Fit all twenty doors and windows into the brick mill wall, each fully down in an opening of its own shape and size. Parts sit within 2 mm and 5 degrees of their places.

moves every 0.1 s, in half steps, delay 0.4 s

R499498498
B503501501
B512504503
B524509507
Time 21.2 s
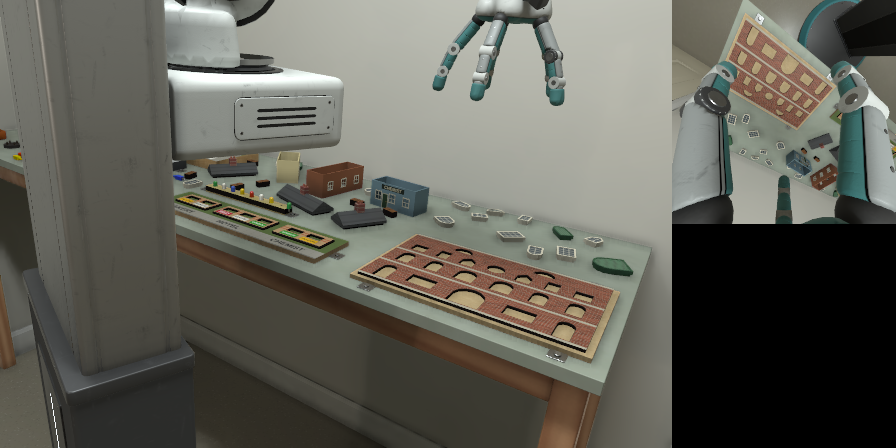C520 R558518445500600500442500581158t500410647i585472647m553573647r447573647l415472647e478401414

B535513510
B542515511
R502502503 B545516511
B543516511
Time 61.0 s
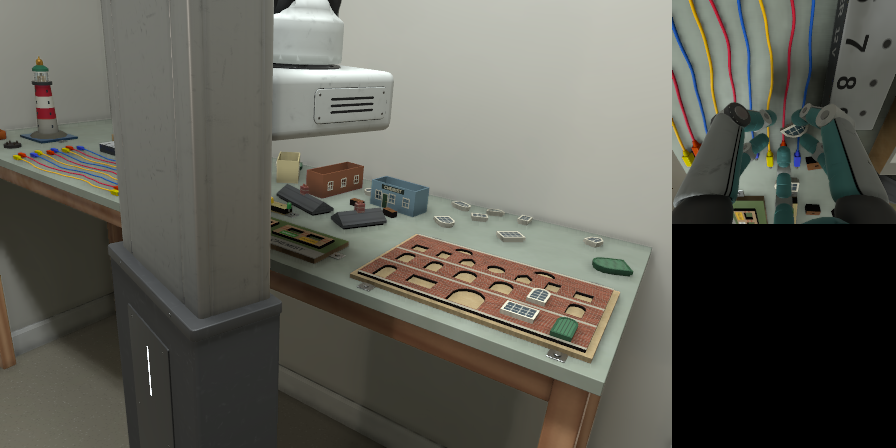C520 R384590584500600500600500504041t500472646i527492646m517523647r483523647l473491646e433476511

R504506499
R502502496500500500500
hold
hold
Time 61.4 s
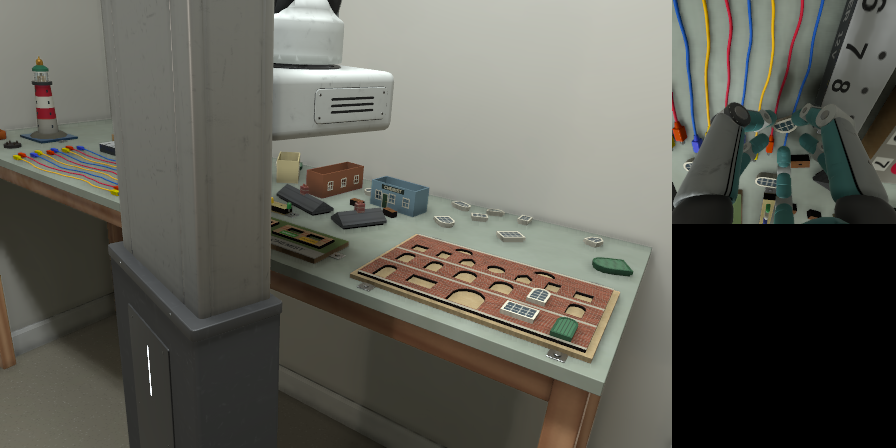C520 R387590586500600500598500520041t500472646i527492646m517523646r483523647l473491646e435475512

R502496499
hold
hold
hold
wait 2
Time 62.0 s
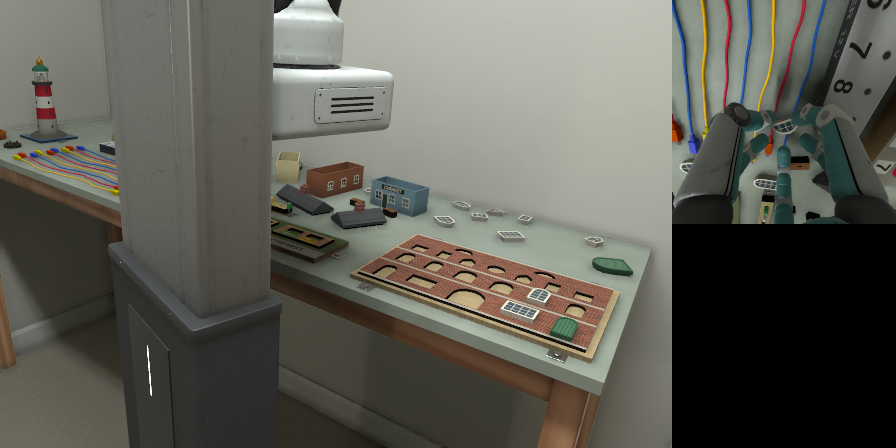C520 R388591586500600500598500520041t500472646i527492646m517523646r483523647l473491646e435476512

R502492499t500498500i501499500m501501500r500501500l498500500
R502488499
R499486498500504500500t500499500
R499490498500508500500i501500500
R497498499500508500500
R497506499500506500500
R499508498
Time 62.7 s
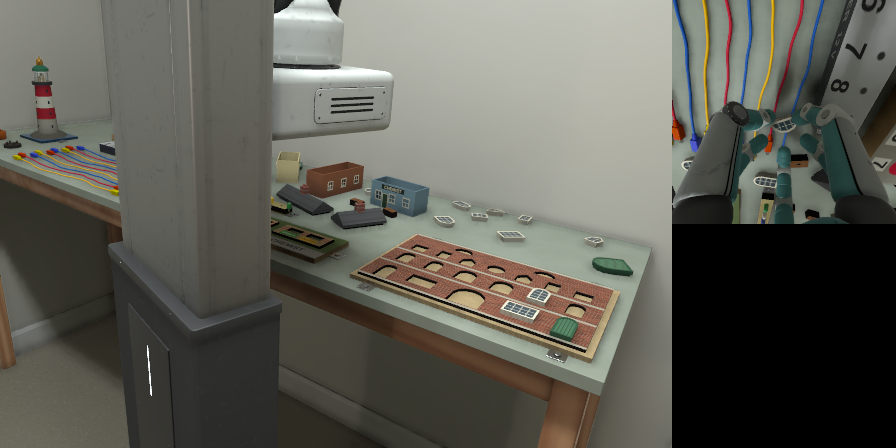C520 R388590586500600500598500519043t500470646i527491646m517523646r483524647l472491646e435475512

R501506497
hold
hold
hold
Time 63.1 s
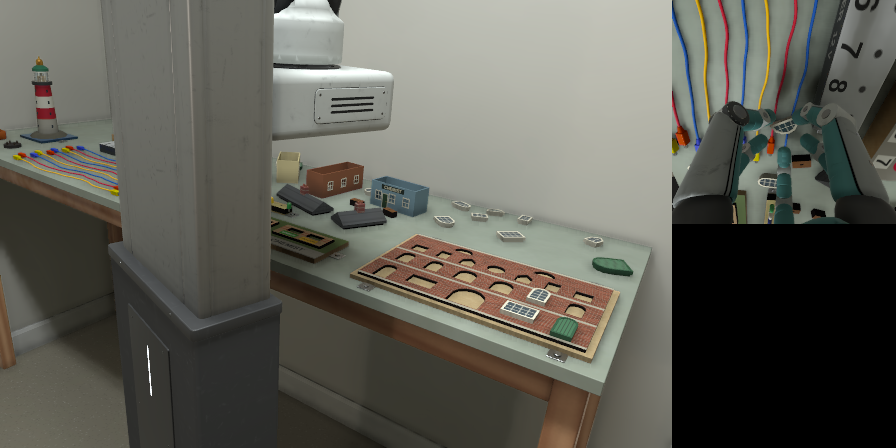C520 R387590587500600499599500515043t500470646i528491646m518524646r483524647l472491646e435476512

R502506499
R502516499
R501518497500502500500
R502512499t500501500i499500500m499499500r501498500l501500500
R502508499t500505500i496501500m497496500r503496500l505501500
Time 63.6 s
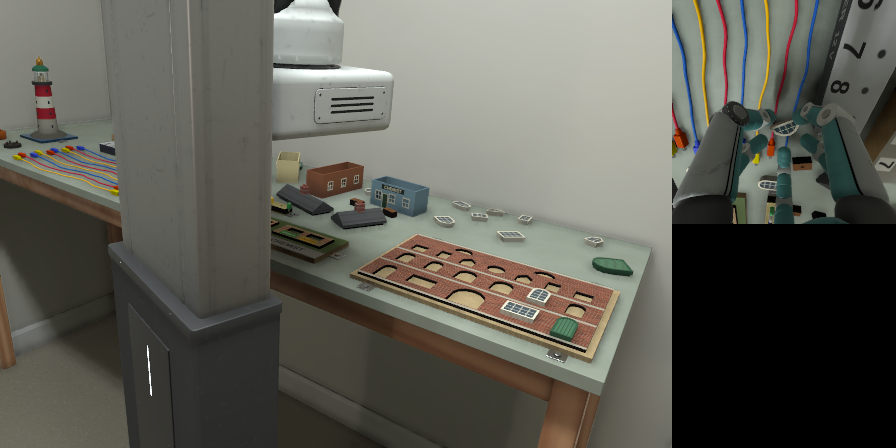C520 R387591587500600500599500514043t500470646i528491646m518524646r483524647l472491646e435477512

R502506496r503496500
Rt500505500i495501500m497496500r503496500l505501500
Rt500505500i495502500m497496500r503495500l505501500
R502498499t500505500i495502500m497496500r503495500l505502500
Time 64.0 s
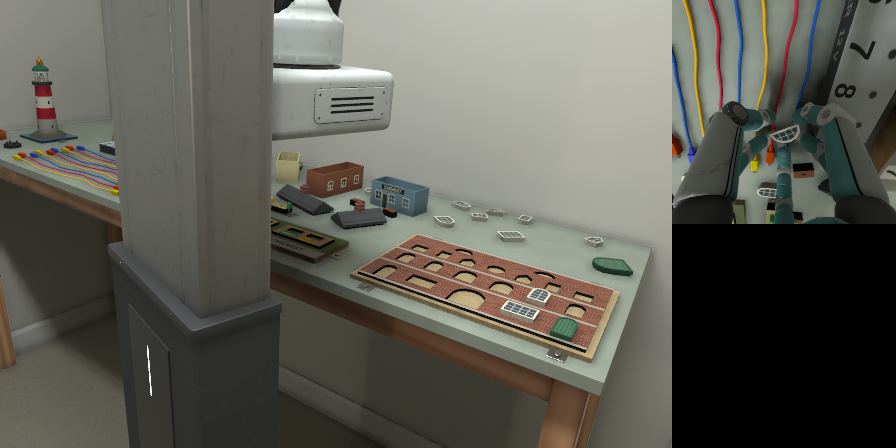C520 R386594587500600500599500514042t500471646i528491646m517523646r483524647l472491646e434480512

Rt500505500i500501500m500500499r503495500l500501500
Rt500505500m500500499r502497499l500500499
Rt500505500r500500499
Rt500505500
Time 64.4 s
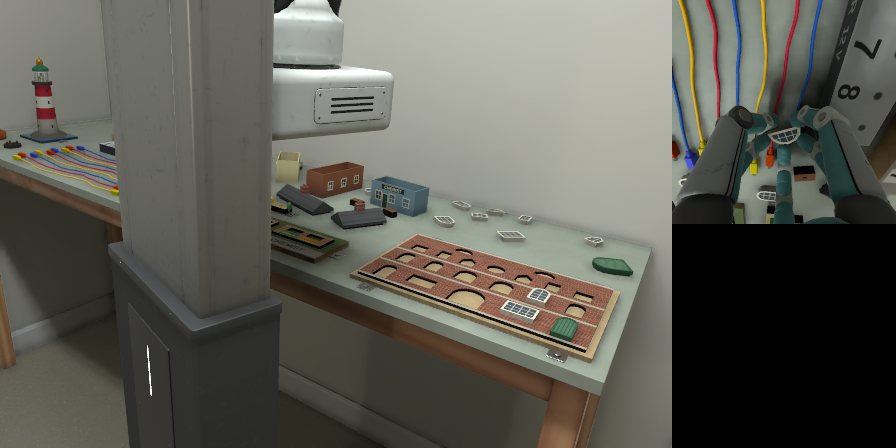C520 R386595587500600500599500514032t500476646i524492647m515520647r486519647l476492647e434481512

Rt500502499i495502498m497496499r504496498l504502499
Rt500501498i494502498m496495498r505493497l506502498
Rt500501498l505502498
Rr504495497
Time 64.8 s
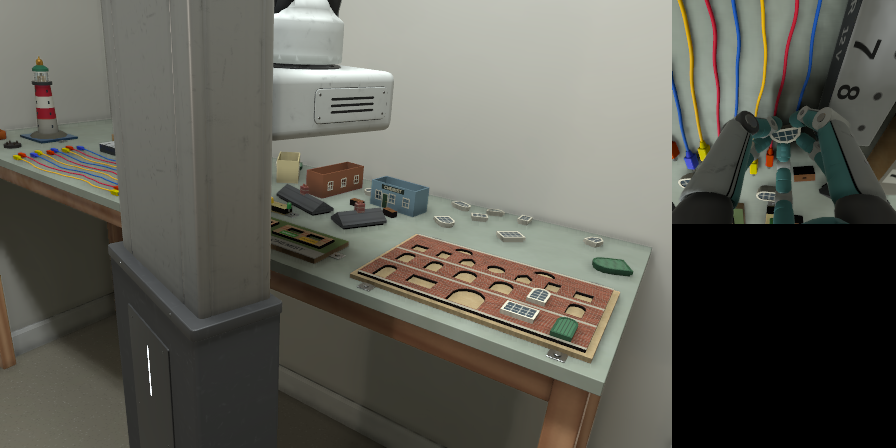C520 R386596587500600500599500514025t500483647i523492647m514520647r488516647l477492647e434481512

Ri496502498r504496498l503502499
R502496496
R502490496
R503480498
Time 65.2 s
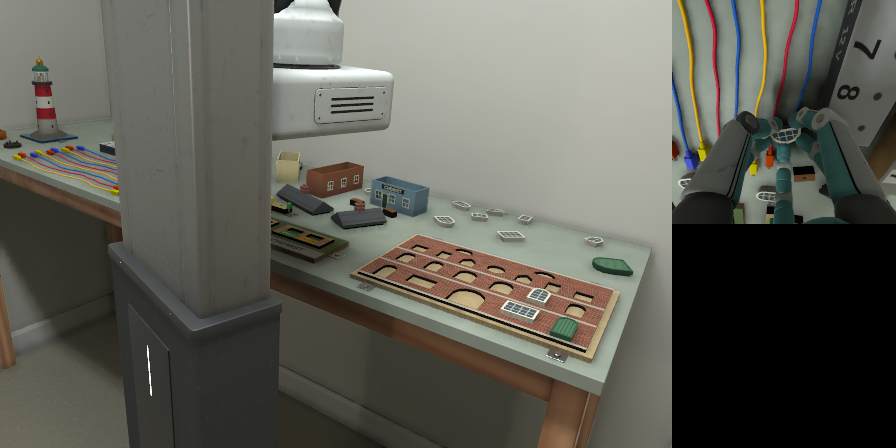C520 R386596587500600500599500514023t500483646i522493647m513519647r489515647l479492646e434481512

R512468492500498500500i497503499l504503498
R525460483500496500500
R549464469500492500500
R569476455500488500500
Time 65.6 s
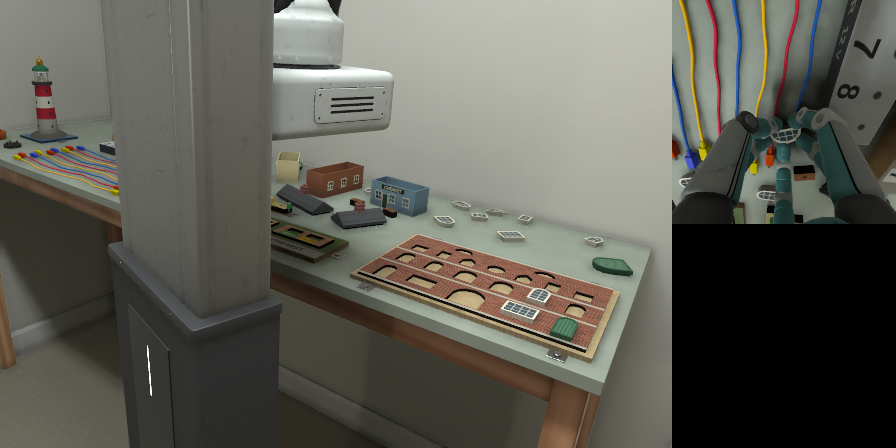C520 R387595587500600500599500514023t500483646i521493646m513519647r489515647l478492647e434480512

R583484445500486500500
R591490442500484500500
R594494440500484500500
R593494438499484498500
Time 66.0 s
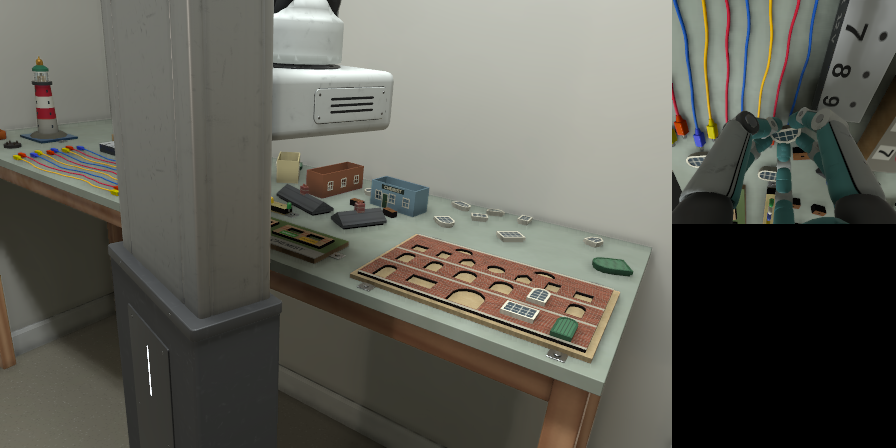C520 R392588583500600500599500517023t500483646i522493647m513519647r489515647l479493646e437467511

R594492440499484498500
R594494440499484498500i497504498m498495497r503495497l503503498
R593494438500484500500
R592494439500484500500
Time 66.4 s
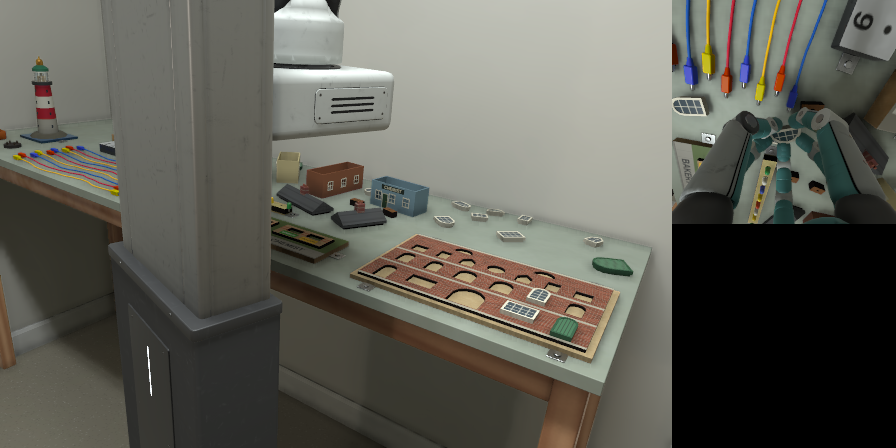C520 R411586571499600500596500528023t500483646i522493647m513519647r489515647l479493646e444450508

R593492441499484498500
R594494440499484498500
R594494440499486498500
R592494439500486500500
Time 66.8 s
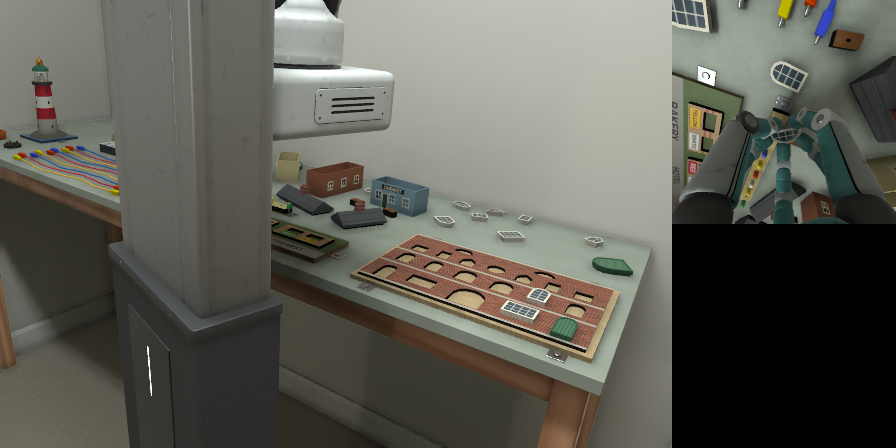C520 R431585559500600501592500539023t500483646i522493647m514519646r489515647l479493646e453438505

R592492439500484500500
R593492441499484498500
R593494441499484498500
R592494439499484498500
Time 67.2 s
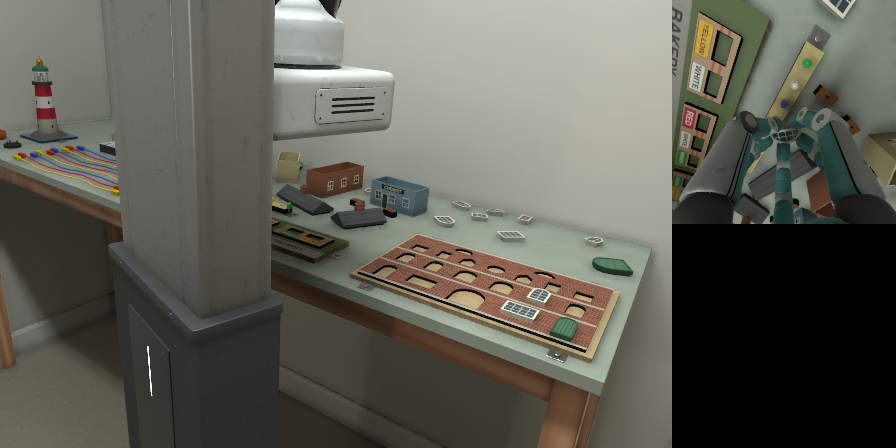C520 R451584546500600500587500550023t500483646i522493647m514519646r489515647l478493646e464430502

R593494438500484500500m497496498r504496498l503502499
R593494438500484500500
R593494441499484498500
R593494441499484498500
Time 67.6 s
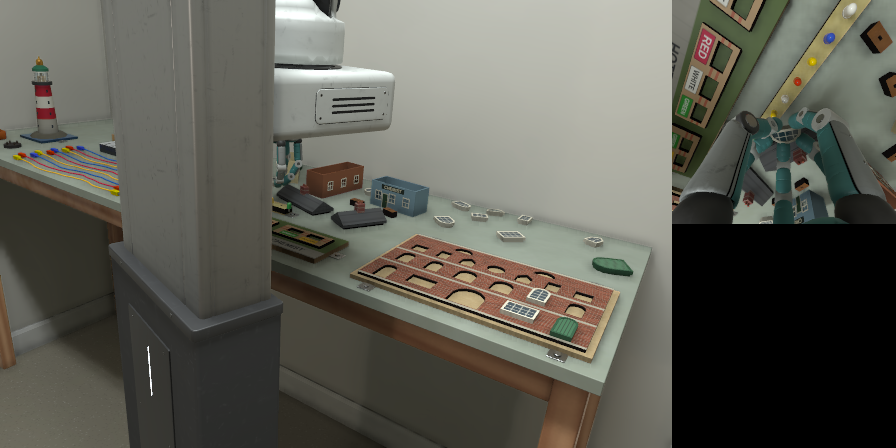C520 R471583533500600500580500560023t500483646i522493647m514519646r489515647l478493646e475424499

R593494441501484497500
R592494439502484499500
R592498439500484500500
R594500440499484498500
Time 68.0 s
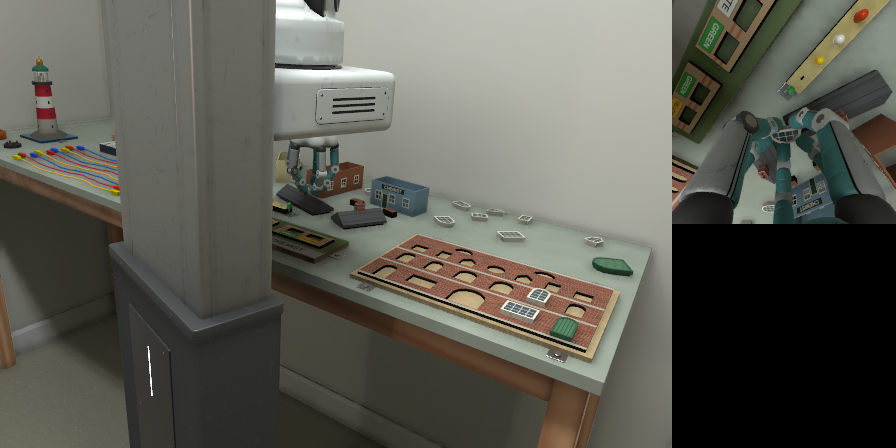C520 R491582521499600500573501569023t500483646i522493646m513519646r489515647l478493646e488420495

R594504440499484498500
R592504439499484498500
R592506439500484500500
R594506440500484500500
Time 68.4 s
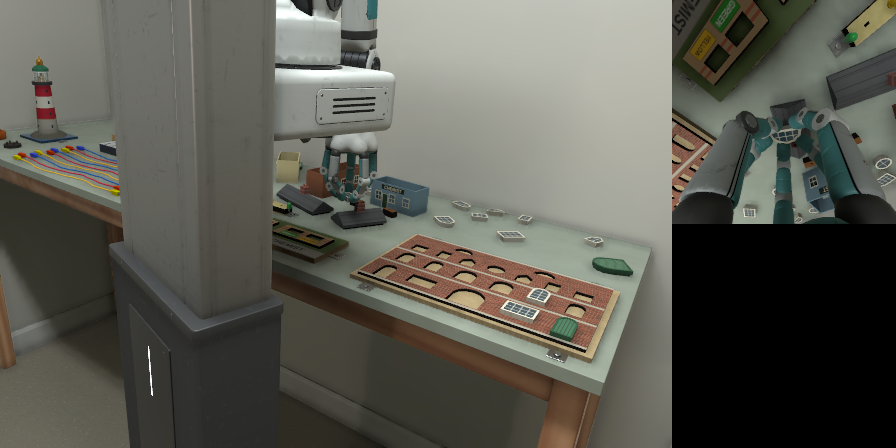C520 R510581508499600500564500577023t500483646i522493646m513519646r489515647l478493646e503418488

R594508440499484498500
R594508440499484498500
R594506440499484498500
R594506440499484498500
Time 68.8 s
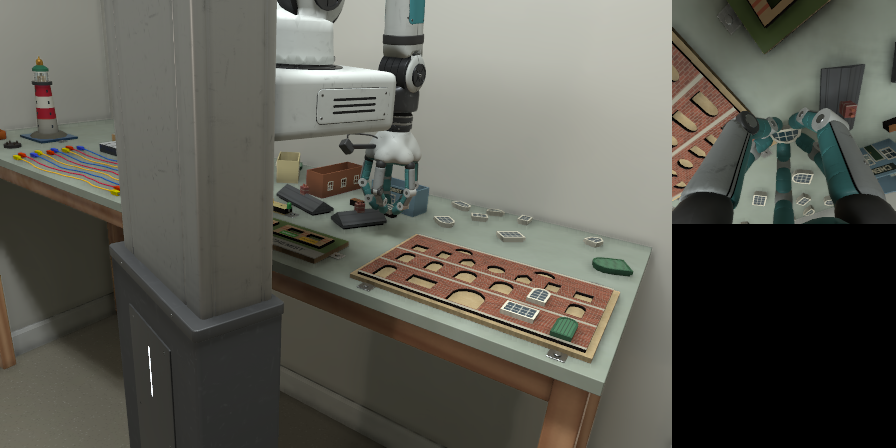C520 R530582495499600500555500584023t500483646i522493646m513519646r489515647l478493646e518419480

R594508440499484498500
R596508441499484498500
R594506440500484500500
R593506441500484500500
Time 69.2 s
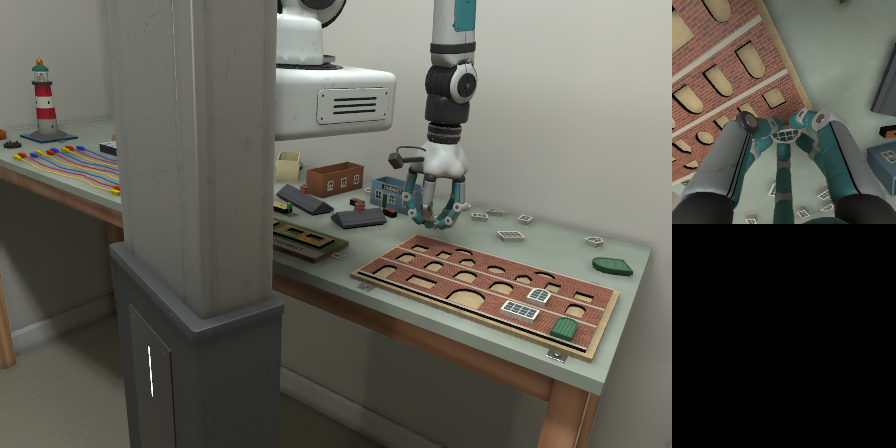C520 R548584484499600500546500589023t500483646i522493646m513519646r489515647l478493646e531422470

R592508439499484498500
R588508441499484498500
R575510450501486497500
R559512462501490497500t500501499m498496498l504502497
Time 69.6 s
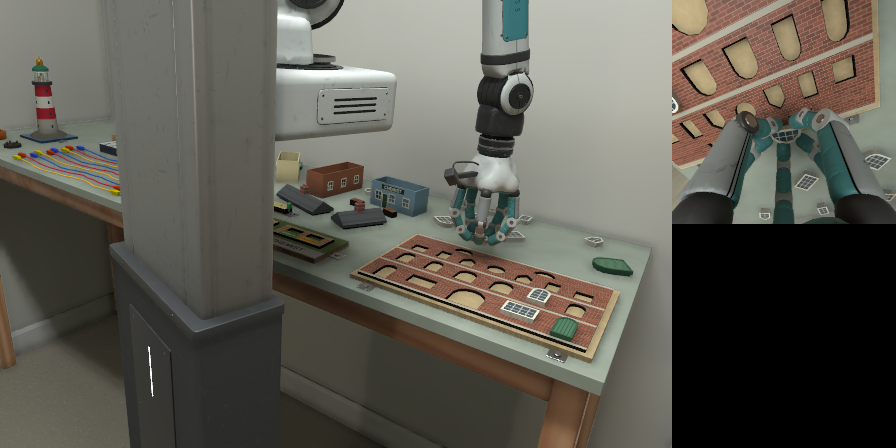C520 R570586470499600500534500594023t500483646i522493646m513519646r489515647l478493646e541426459

R536510478499494498500
R516508489
hold
hold
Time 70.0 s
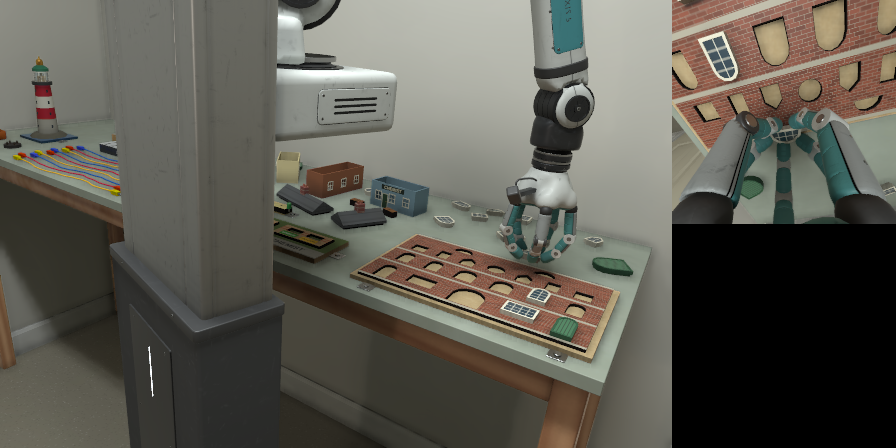C520 R589588458500600500522500597023t500483646i522493646m513519646r489515647l478493646e549432450

hold
R500498500
Rt500501500m498495498r505496497l503502499
R497504499500498500500
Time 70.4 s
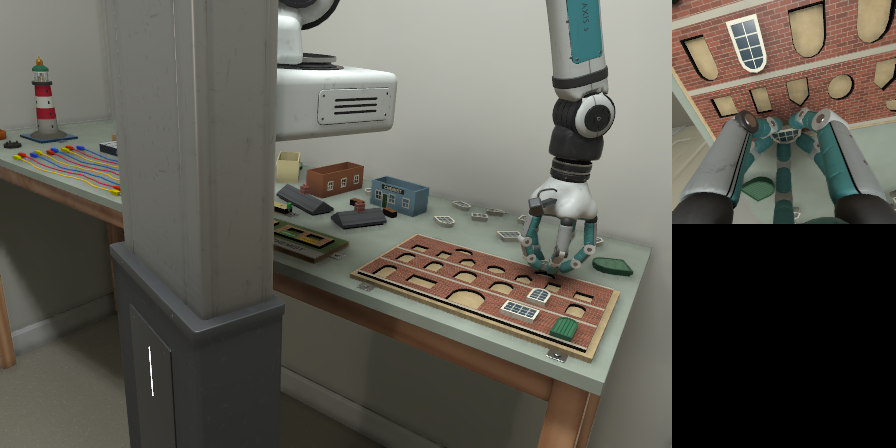C520 R594590455500600500520500598023t500483646i522493646m513519646r489515647l479493645e552435448

R496508498500496500500i498502499m498496499r503497498l502502500
R497508499t500501500i499501500m499499500r501499500l501501500
R497508499500498500500t500500499i500501500m500501500r499500500l500500499
R497506499t500499499i501500500r499500500l499500499
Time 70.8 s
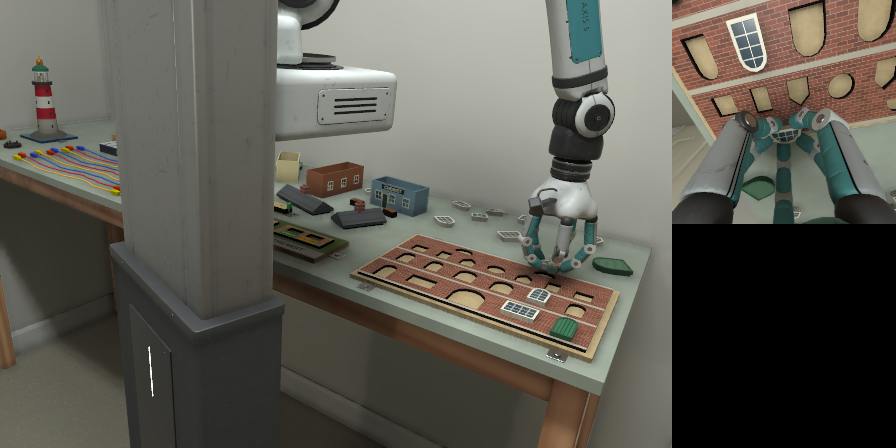C520 R594590455500600500520500598023t500483646i522493646m513519646r489515647l479493645e552435448

R499504498m501501499r499501499
Rt500498500i501500500l499499500
Rt500497500i503499500m502502500r498503500l497499500
Rt500492500i506498499m503504500r496506500l494498500
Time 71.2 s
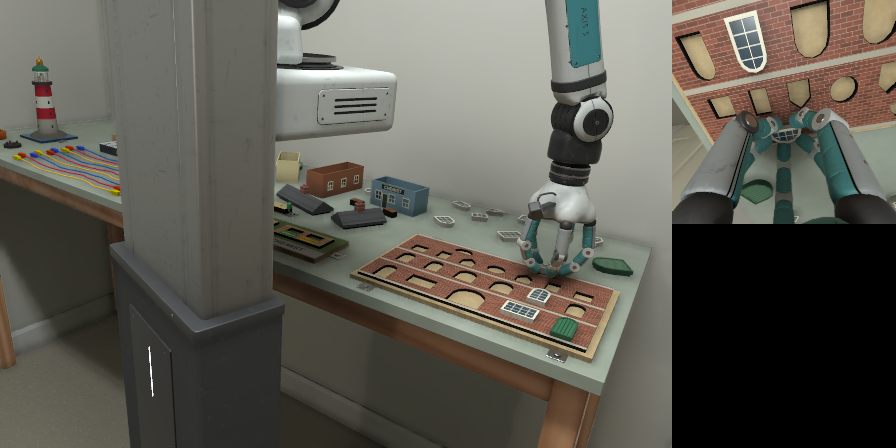C520 R594592455500600500518500598025t500483646i522493647m514520647r488515647l478493646e553436448

Rt500493501i505498500l495498501
Rt500495501i502499500m502502500r498504500l497499501
Ri499500500m500500501l500500501
Rt500499500m499498500
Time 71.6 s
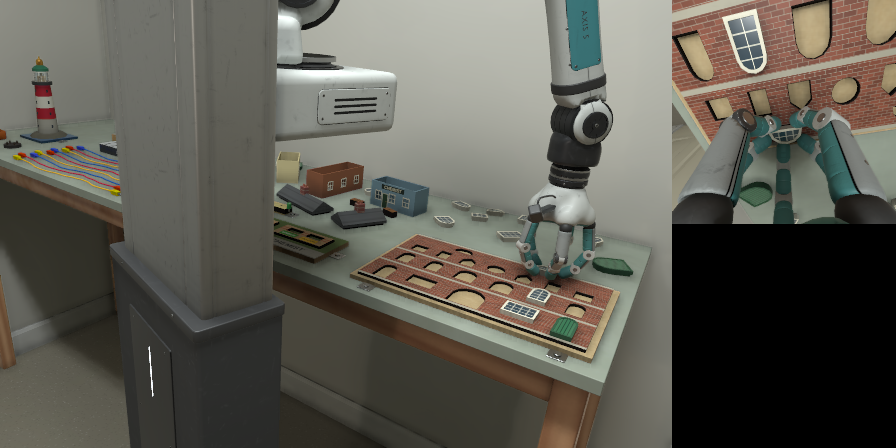C520 R594593455500600500517500598028t500480646i524493647m515521646r487517647l477493645e553437448

Rm499498500l502500500
R496500501
Rl501500500
hold
hold
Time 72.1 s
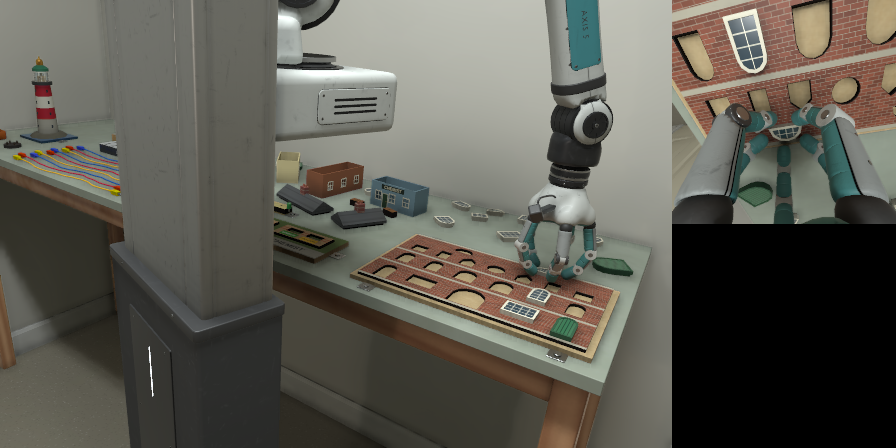C520 R594593455500600500517500598040t500473646i527491646m517524647r484522647l472491646e553437448

R497492499
R499484506500502500500t500497500i502499500m501502500r499502500l498500500
R503476525500504500500t500494500i505498500m503505500r497505500l495499500
R507472546500508500500t500491500i508497500m505507500r495507500l492497500
R515474570500512500500t500490500i510497500m506508500r493509500l490497500
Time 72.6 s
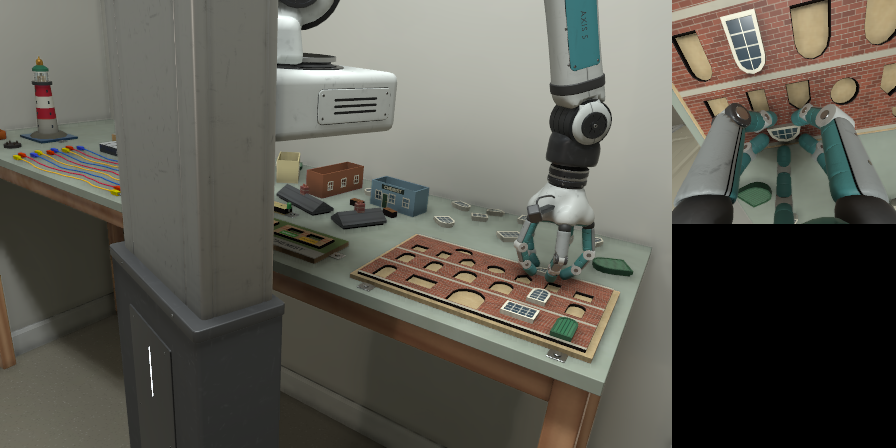C520 R594593455500600500517500598039t500473646i526491646m516522646r484522647l474491646e553437449

R518480590500516500500t500489500i511497500m507509500r493509500l489496500
R519486601500518500500t500491500i510497500m506508500r494509500l490497500
R520490603502518499500t500494500
R520492603502518499500r498503500
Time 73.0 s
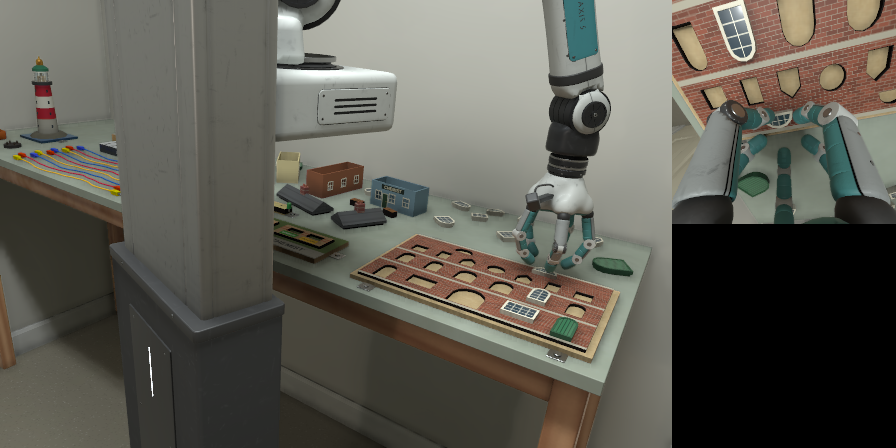C520 R595588460500600500521500598049t500467646i531490646m519526646r481526647l470490646e551434451

R520496603503518501500
R520502603501518502500m501501500
R520508603500518500500
R520512603502518499500
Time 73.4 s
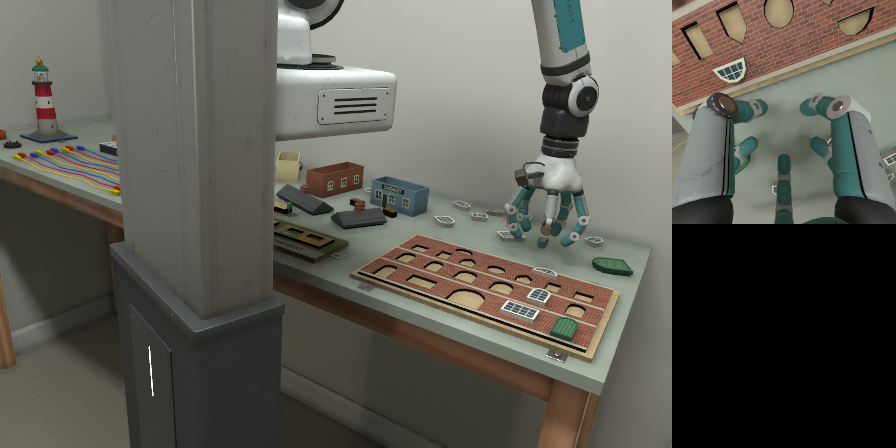C520 R599585481500600499533501594073t500455646i542486646m526536646r474536647l458486646e549436463

R521514600502518499500
R519514587502516499500
R513516569502512499500
R508514543502508499500
